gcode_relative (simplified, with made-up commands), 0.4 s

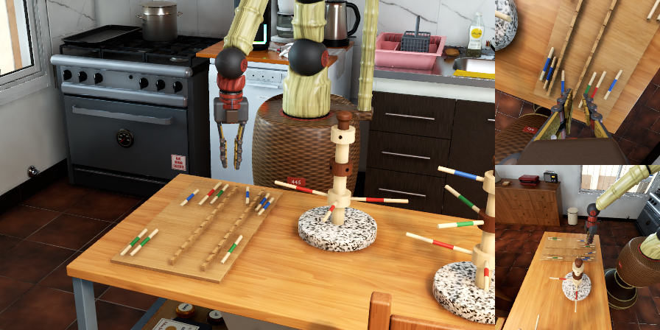R 490 -143 127, -3 -2 -100, 33 -94 1, 20. Base. Camera 2093 287 795, -90 -21 -38, -23 97 0

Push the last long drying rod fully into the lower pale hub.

G91 G1 X-24.8 Y-40.7 Z-27.9 A0.6 B-1.5 C-15.8 S19.8
